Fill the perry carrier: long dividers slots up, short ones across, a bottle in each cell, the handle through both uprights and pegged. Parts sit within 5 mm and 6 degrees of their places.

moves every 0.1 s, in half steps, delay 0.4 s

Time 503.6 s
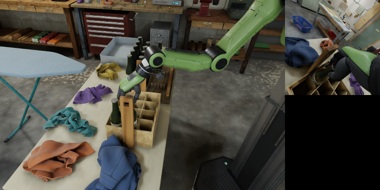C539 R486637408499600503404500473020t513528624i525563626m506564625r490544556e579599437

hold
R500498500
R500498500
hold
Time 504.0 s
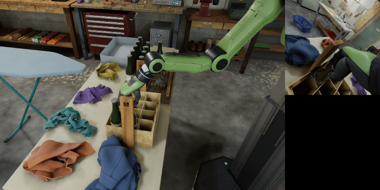C539 R486642408499600503404500473021t513528624i524563626m506564625r490544556e579599438

R501500501t504523492i498486495m500489495
Rt501508498i499495499m500496499
Rt500499500i500501500m500501500
Rt500498500i500502500m500502500
Rt500498500i500504500m500504500
Rt500497500i500504500m500504500
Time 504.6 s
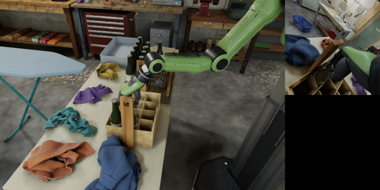C539 R486642408499600503404500473021t514528624i523564626m506564625r490544556e579599437

Rt501495500i500507500m500506500r500498504
Rt501497500i500505500m500504500r500497506
Rr500497507
Rr500499505
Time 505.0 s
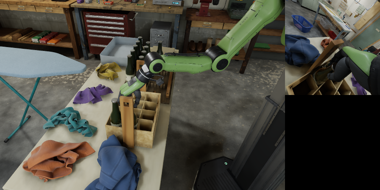C539 R486642408499600503404500473027t514525624i523566626m506567625r490544556e579599438

Rt500497500i500503500m500503500r500500504
R500490500
R500478500t500498500
R500466500
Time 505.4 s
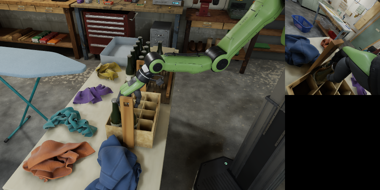C539 R486642408499600503404500473036t515521624i523572626m506572626r490540562e579599438

R499460504501500499500
R494458516501504499500
R489460530503508500500
R483470552503514500500
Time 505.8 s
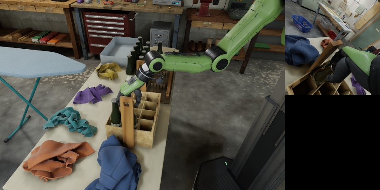C539 R486640408499600503404500473041t515519624i523575626m506575626r490540565e579599438

R478480572504518498500
R478488588505522497500
R478492596505524497500
R480494600505526497500
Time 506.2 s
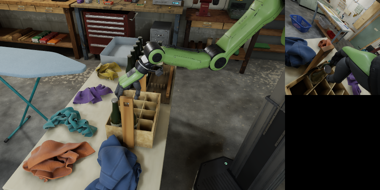C539 R485631412499600504403500476042t515518624i523575626m506575626r490540566e577598439

R484494601505526497500
R487496601504526498500
R490496604504528498500
R490496604504528498500
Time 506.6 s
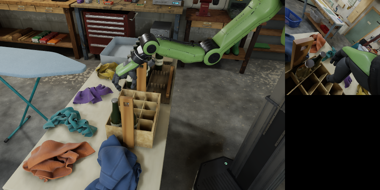C539 R481628429502600508400502491042t515518624i523575626m506575626r490540566e573595447

R493496604504526498500
R496496604506526500500
R499496603504526501500
R501496603504526501500
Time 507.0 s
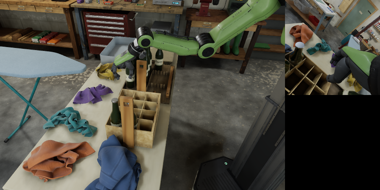C539 R477628449505599510401504510042t515518624i523575626m506575626r490540566e570592457

R503496605504526501500
R504498603503528503500
R507498603503528503500
R511502601503528503500
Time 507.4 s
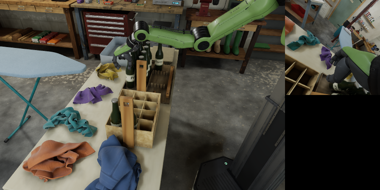C539 R475627471508599512405504529042t515518624i523575626m506575626r490540566e568588467

R515504600503526503500
R519508587501524501500
R518510573501520501500
R516510554501516501500
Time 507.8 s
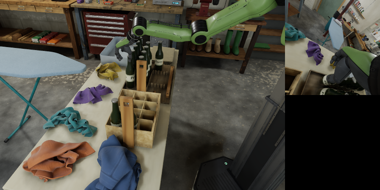C539 R476627493509599512412502548042t515518624i523575626m506575626r490540566e567583476

R513510539501512501500
R510506525501508501500
R506504514500504500500
R503502505500502500500
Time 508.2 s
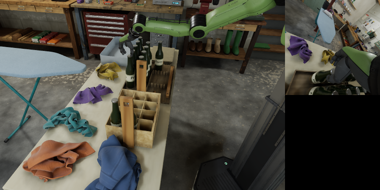C539 R479628511510599511422501562042t515518624i523575626m506575626r490540566e567579482

hold
hold
hold
R503510500
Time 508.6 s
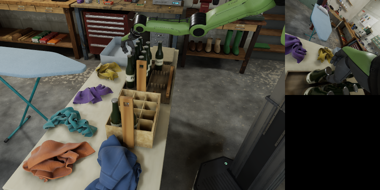C539 R480630517510599510426500567042t515518624i523575626m506575626r490540566e567578484

R501522499500498500500
R500534497500494500500
R499538499500492500500
R501536499500494500500
R501528499500494500500
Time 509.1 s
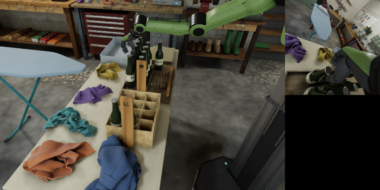C539 R481631518510599510426500567042t515518624i523575626m506575626r490540566e568578485

R500520500
R500512500
hold
R500502500
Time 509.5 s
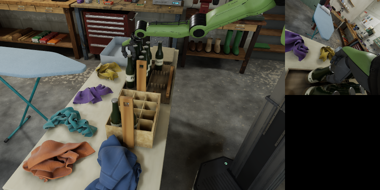C539 R481638517509599511423500564042t515518624i523575626m506575626r490540566e567579483

Rt500505500i500494500m500495500
Rt500506500i500493500
Ri500493500m500494500
Rt500505500i500493499m500494500
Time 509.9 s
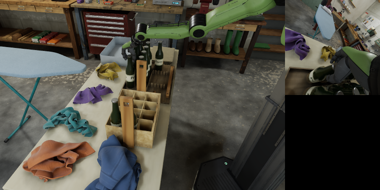C539 R481641517509599511422500563042t515518624i523575626m506575626r490540566e567579482

Rt500504500i500493499m500494500
Rt500504500i500498500m500494500
Rt500499500m500494500
Rt500502499i500498499m500499499
